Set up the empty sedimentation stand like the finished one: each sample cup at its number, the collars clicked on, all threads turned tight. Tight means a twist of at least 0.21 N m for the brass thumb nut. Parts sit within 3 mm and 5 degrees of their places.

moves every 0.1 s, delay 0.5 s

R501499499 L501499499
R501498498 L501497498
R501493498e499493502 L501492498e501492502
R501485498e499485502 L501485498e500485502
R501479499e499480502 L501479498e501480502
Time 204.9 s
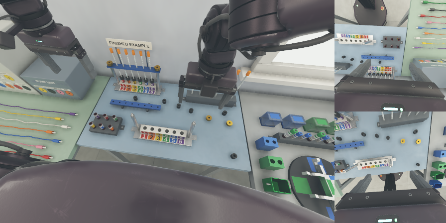C558 R527583312500600500598500481110e571477253 L432570331500600500402500519110e399491262 E511558

R501475498e500479500 L501474498e503477501
R501475499e500479500 L501474499e503477501
R501478499e499480501 L501478499e501479502
R501479499e499480501 L501478499e501479502
R500479499e499480501 L500478499e501479502
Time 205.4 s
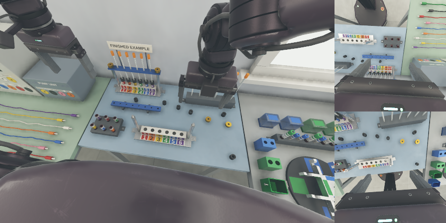C558 R527582312500600500598500481110e571477252 L432570330500600500402500519110e399491261 E511558

R501480499e499480502 L500480499e501480502
R501479498e499480502 L501480498e501480502
R501479498e499480502 L502479498e501480502
R501480498e499480502 L501479498e501480502
R501481499e499481502 L501480499e501480502
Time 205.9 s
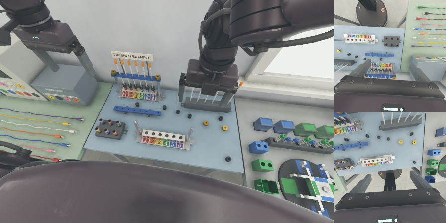C558 R527581312500600500598500481110e571477252 L432568330500600500402500519110e400490261 E511558

R501483499e499482504 L501483499e500481503
R501489499e499484506 L501488499e498484504
hold
hold
R501499498
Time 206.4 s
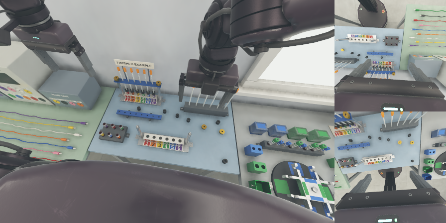C558 R527581312500600500598500481110e571477252 L432568330500600500402500519110e400490261 E511558

hold
hold
B500502501
L501499498 B500510504
B501523509
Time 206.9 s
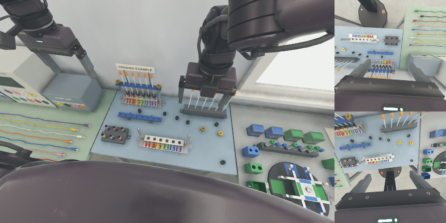C558 R527583312500600500598500481110e571477253 L432570331500600500402500519110e399491262 E511558

B502533512
B501534513
B501527510
B501514505
hold
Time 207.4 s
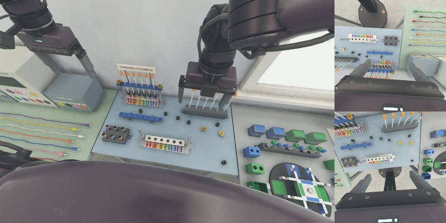C558 R526583312499600500598501481110e570477253 L431570331500600500402500519110e398491262 E511558

hold
hold
hold
hold
hold
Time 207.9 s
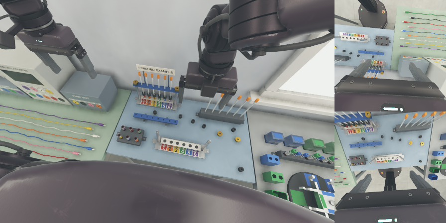C558 R529583311501600499598499481110e576477251 L433571330501600500402502519110e404491260 E511558

hold
hold
hold
R505500498 L505498497
E489494
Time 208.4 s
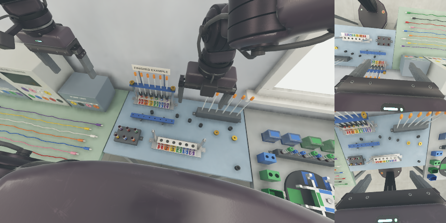C558 R527583312500600500598500481110e571477253 L431570330500600500402500519110e399491261 E511558

R498499499 E470483
E455475
E458476
hold
hold
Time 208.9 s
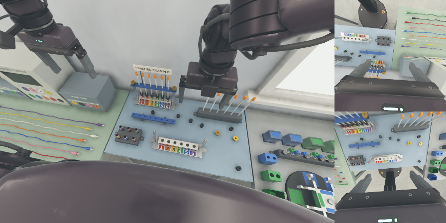C558 R527583312500600500598500481110e571477253 L431570330500600500402500518110e398491261 E511558

hold
hold
hold
hold
hold
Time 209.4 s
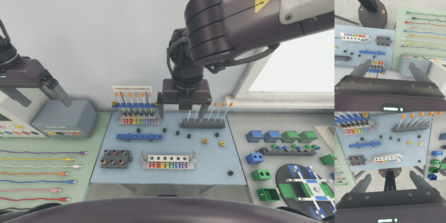C552 R512584313500600500600500499110e567479263 L415572314500600500400500500110e396493240 E500552

L501499499
L500499498
L498500498501502499500
L495502497501503499500
L491504496501504499500
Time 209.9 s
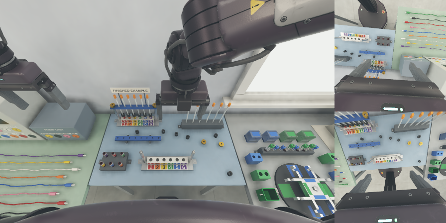C552 R512584313500600500600500500110e566479264 L415572313500600500400500500110e396493240 E500552

L489505495501506498500
L488507494502507498500
L487509493502509498500e488512492
L486511492502511497500e487515492
L487513492502512497500e486517492
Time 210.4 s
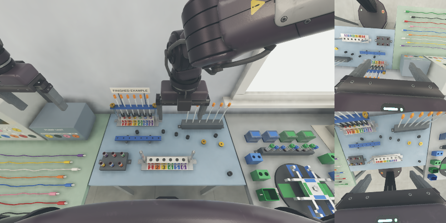C552 R512584313500600500600500500110e566479264 L412573313502600501400502504110e394494238 E500552

L488516491503513496500e486519491
L490520491503516496500e485521491
L492522491504518496500e486523493
L495524492504520495500e485526494
L500526493504522495500e485528497
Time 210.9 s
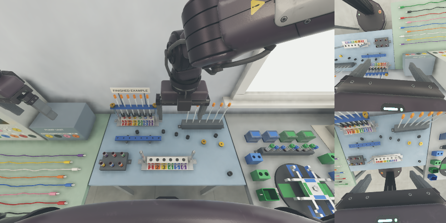C552 R512584313500600500600500500110e566479264 L405578310507600503402507520110e389500233 E500552

L504529494505524495500e485531499
L509530496506527495500e486532502
L514530497507529495500e487534505
L519531498508531494500e488537507
L524531500508534495500e489537513
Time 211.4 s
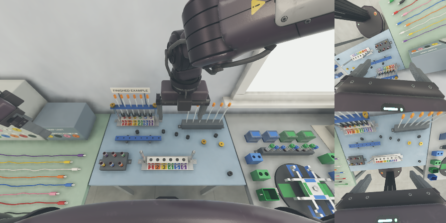C552 R512584313500600500600500500110e567479264 L400592306520598506418513556110e380516227 E500552

L529530501509536495500e492535519
L532529501510537495500e495532521
L535527501511539496500e496531524
L536525501512541497500
L537523501513543498500
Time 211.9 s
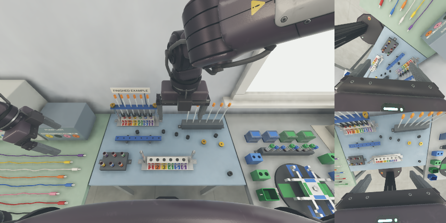C552 R512584313500600500600500500110e567479264 L407608305532595504457510590110e374531228 E500552

Re498500502 L536521499513544498500e503521532
L534518499512544499500e505514534
L532516499513546500500e508511538
L528516497512546500500e510508538
L523515497511545501500e511505534
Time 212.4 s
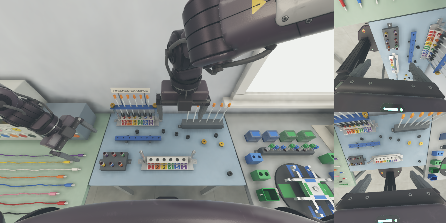C552 R512584313500600500600500500110e567479264 L427625307539592494539489592110e371551243 E500552

L518512498511545502500e513501535
L514510498510544504500e514495534
L508509499509543505500e516491534
L503508500507542505500e516490530
L499506501506539506500e516487528
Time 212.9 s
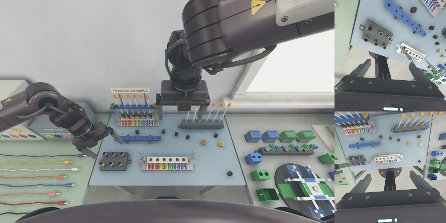C552 R512584313500600500600500500110e566479264 L442634306532594485590475535110e374556258 E500552

L495505503505537507500e516485525
L492503505504536508500e516484523
L490501505503533508500e515483519
L488499506502530508500e515485516
L487497507501527509500e515486515
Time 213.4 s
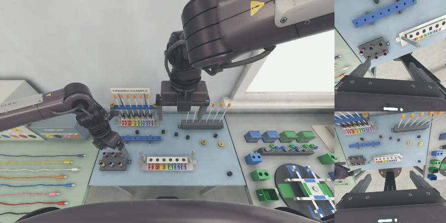C552 R512585313500600500600500500110e566479264 L446641306507598483583485447110e383551279 E500552

L486497507500524509500e515485514
L486496507500521508500e514485511
L488496507500518507500e511487508
L490496506500515507500e509490507
L491495504500512506500e509491506
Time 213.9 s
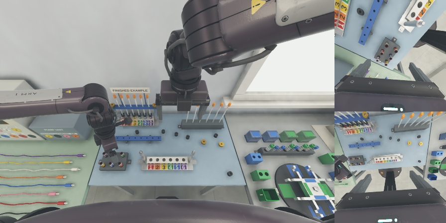C552 R512584313500600500600500500110e566479263 L439641310483598491538498407110e391542288 E500552

L493496503499509504500
L496497502499506503500
hold
L500499499
hold
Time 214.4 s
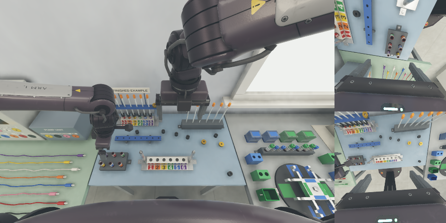C552 R512584313500600500600500500110e566479263 L432639314468595499506501400110e397536292 E500552

L501499499
hold
hold
hold
L502499498
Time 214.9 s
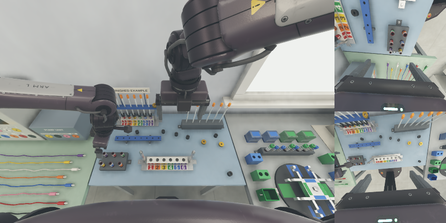C552 R512584313500600500600500500110e566479263 L431639315466594499500500400110e397535293 E500552

L502498497
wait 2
R504502504500504500460e503504510 L500506499501500500460e506498504
R508505510500509500460e508509519 L500515499501500500460e508501507
R514509521500517500460e514515529 L501528500500500500460
R520513532500526501500e517522536 L501539501
R525519540500533501460e513524535 L501542500500501501460
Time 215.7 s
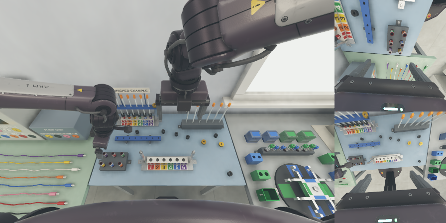C552 R512584313500600500600500500110e566479263 L431638315466594499500500400110e397535293 E500552

R528523544501537500460e511527534 L501537499501501500460
R528525543501538499460e512532536 L500525498501500500466
R526525539501536500473e515539537 L500513498
R521523531501529500500e514538531 L501504498
R516520522500522500500e510533524
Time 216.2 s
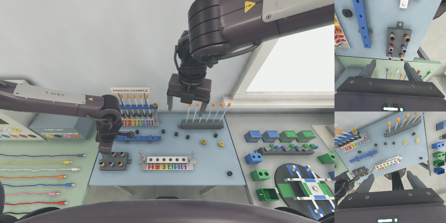C552 R520591327499600499592501462079e573488278 L431655315465594500500500400066e403542298 E500552

R509513512501513500500e504522515 L501499499
R504508504501505500500
R500503500
hold
hold
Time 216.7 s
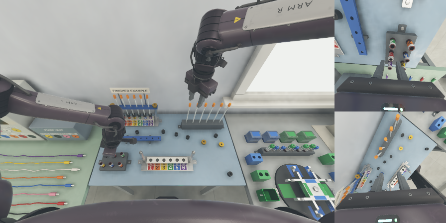C552 R532604347499600499554500416038e581506294 L431663314465594500500500400032e404546299 E500552

hold
hold
hold
hold
R500498497
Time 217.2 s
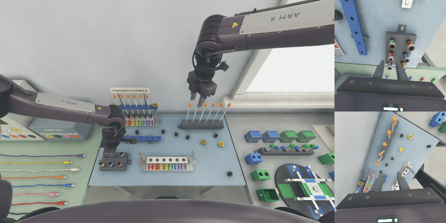C552 R533606348499600500550500414038e582509296 L431663315465594500500501400032e404546299 E500552

hold
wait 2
L500504499
L499509498e498512499
L499515497e496521497
L499518498e496522497
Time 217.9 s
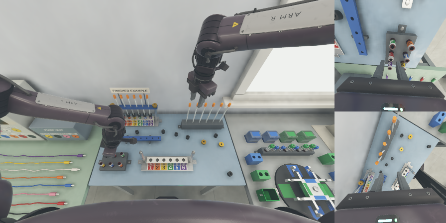C552 R533606348499600500551500414038e582508296 L431663315465594500500500400032e404546299 E500552

L499514499e499517498
L500507499500500500482e499509499
Le499505499
L501500499
hold
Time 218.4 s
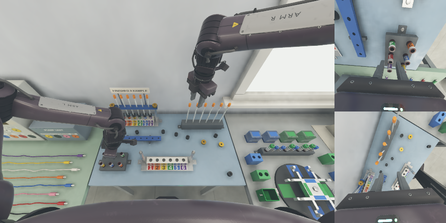C552 R533606348499600500551500414038e582508296 L430668314465594500500500400032e403554298 E500552

hold
hold
hold
L500495499
L501490499
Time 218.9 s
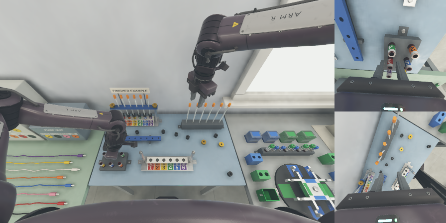C552 R533606348499600500551500414038e582508296 L430671314465594500500500400032e402556297 E500552

L503481499
L505472498
L512463499
Re496501502 L520456499e511470508
L527453499e523459513
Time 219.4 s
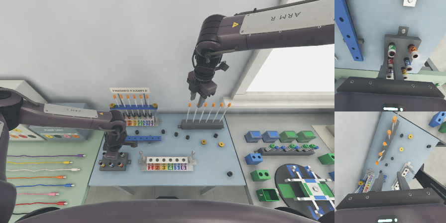C552 R533606348499600500551500414038e582508296 L430670314465594500500500400016e402555297 E500552

L533452499e534449514
L537453496e541444510
L538456493e542448504
L540462489e542457500
L543469488e541470501
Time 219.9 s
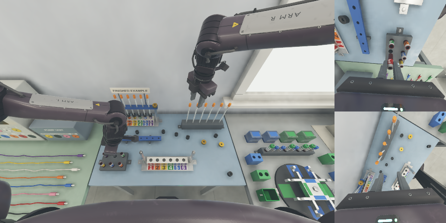C552 R533606348499600500551500414038e582508296 L436654314466594500500500400016e403546298 E500552

L546483489e545482503
L546497492e546494506
L539513495e541509509
L531527497
L517537498
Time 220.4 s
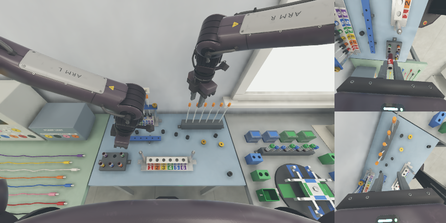C552 R533606348499600500551500414038e581508296 L457628311465594501500501400016e427516301 E500552

L507542498e514535513
L501544498e510536511
L499543499e510534508
L499537499
L499529499
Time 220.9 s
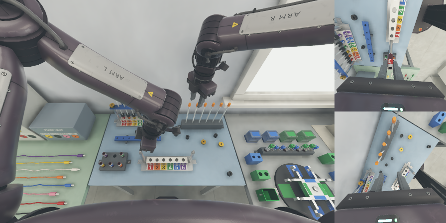C552 R532606348499600500551500414038e581508296 L477631309465594500500500400016e445518305 E500552

L500519499
L500510499
L499503499
hold
hold
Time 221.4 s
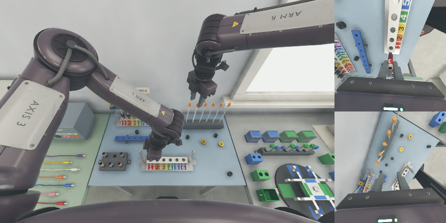C552 R532606348499600500551500414038e581508295 L479656308465594500500500400016e453538310 E500552

hold
L499500499
L498500499
hold
L498499499
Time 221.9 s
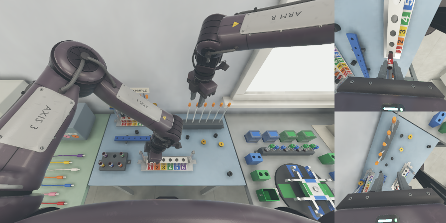C552 R532606348499600500551500414038e581508296 L479660308465594500500500400016e454540311 E500552

hold
hold
hold
hold
hold
L500503499
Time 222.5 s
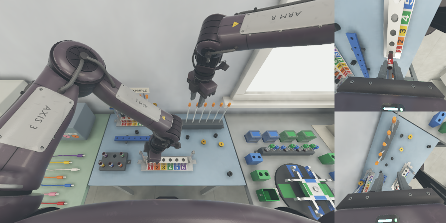C552 R532606348499600500551500414038e581508296 L479660308465594500500500400016e454540311 E500552

L500507499
L499512498e500515501
L499515499e496520502
L499516499e496521502
Re498501502 L499514499e497519501
L499510499e496514500
L500505499500500500512e497511500
hold
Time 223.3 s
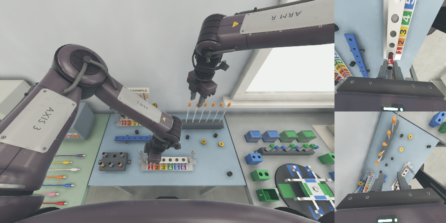C552 R532606348499600500551500414038e581508296 L479664308465594500500500400016e453545311 E500552

L499500499
hold
hold
hold
hold
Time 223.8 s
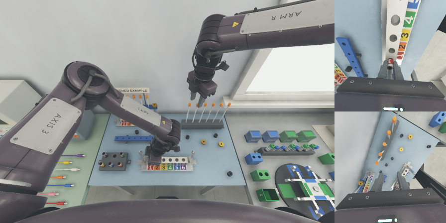C552 R533606348499600500551500414038e581508296 L479670308465594500500500400016e452552311 E500552

L500495498
L500490498500500500504
L499481499
L499473499
L499466499
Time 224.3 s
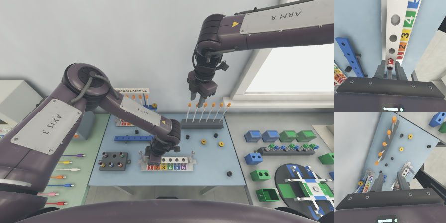C552 R532606348499600500551500414038e581508296 L479670308465594500500500400028e452552311 E500552

L499461499
L498459499500500499500e493464496
L495460498e491461494
L487464497500500498500e477469493
L477471496500500495500e460477491
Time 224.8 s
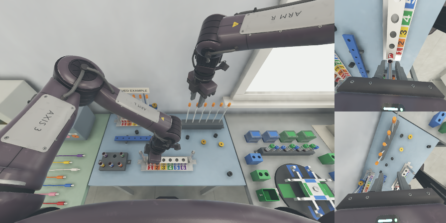C552 R532606348499600500551500414038e581508296 L479662308465594500500500400032e450547311 E500552

L465483495500500492500e445483487
L457496493500500490500e433496482
L455513491500500489500e429513478
L458528490500500489500e427532473
L463538491500500489500e430551466
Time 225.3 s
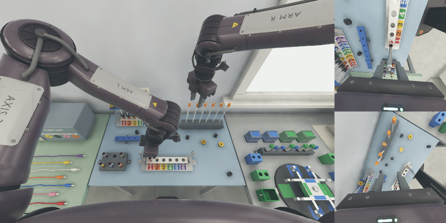C552 R532606348499600500551500414038e581508296 L475640308468595500500500400032e436527308 E500552

L468541492500500490500e439555459
Re497503502 L474537494500499492500e456544461
L482530496500500494500e474528471
L490520498
L497511499501500499500
